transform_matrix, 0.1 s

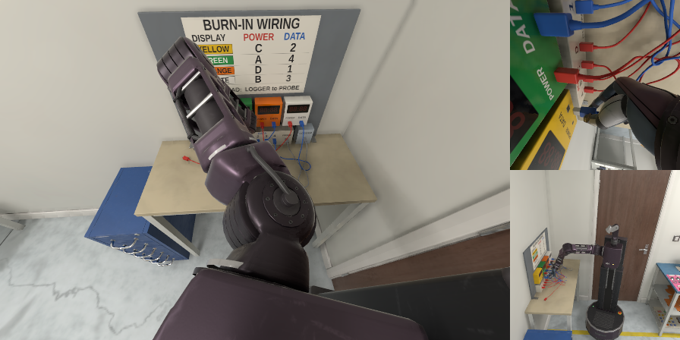R 342 -601 137, 91 -40 -10, -5 15 -99, 3, tips 13 27 105, 14 47 107, 6 38 53, -9 36 47, -18 35 42. Base. Head -78 52. Camera 66 -77 609, 13 -60 -79, -98 -21 0
matrix: -0.407 -0.048 0.912 0.342 -0.906 0.147 -0.397 -0.601 -0.115 -0.988 -0.104 0.137; gripper: 0.003; thumb: 0.013 0.027 0.105; index: 0.014 0.047 0.107; middle: 0.006 0.038 0.053; ring: -0.009 0.036 0.047; little: -0.018 0.035 0.042
base: 0.000 0.000 0.000
head: -1.360 0.909

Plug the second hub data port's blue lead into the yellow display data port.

matrix: -0.407 -0.047 0.912 0.342 -0.904 0.161 -0.395 -0.602 -0.128 -0.986 -0.108 0.136; gripper: 0.000; thumb: 0.015 0.040 0.101; index: 0.016 0.033 0.101; middle: 0.006 0.037 0.053; little: -0.018 0.035 0.043
